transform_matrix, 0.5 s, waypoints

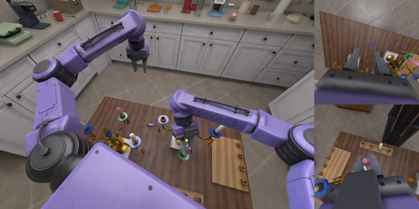R 291 -14 297, -50 -48 -72, -69 73 -1, 22. L 526 359 407, 0 0 -100, 32 -95 0, 42. Base. Head 29 54. Camera 114 35 808, 51 28 -81, 48 -88 0
right matrix: -0.531 -0.685 -0.499 0.291 -0.491 0.728 -0.478 -0.014 0.691 -0.009 -0.723 0.297; gripper: 0.022
left matrix: 0.948 0.320 0.002 0.526 0.320 -0.948 0.000 0.359 0.002 0.001 -1.000 0.407; gripper: 0.042
base: 0.000 0.000 0.000
head: 0.498 0.948

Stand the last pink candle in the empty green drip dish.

right matrix: -0.531 -0.686 -0.498 0.291 -0.492 0.728 -0.478 -0.013 0.690 -0.008 -0.723 0.282; gripper: 0.012
left matrix: 0.948 0.320 0.002 0.526 0.320 -0.948 0.000 0.359 0.002 0.000 -1.000 0.407
head: 0.497 0.948
